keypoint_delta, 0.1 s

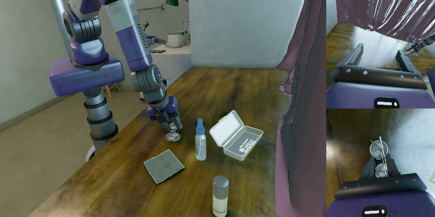R -7 370 575, 26 93 27, 96 -21 -21, 33. L -45 161 1173, 73 16 -66, -64 -18 -75, 94. Camera 1164, -5 45 89, 99 11 0

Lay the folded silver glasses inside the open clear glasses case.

R500500500504498499496500501 L500500500
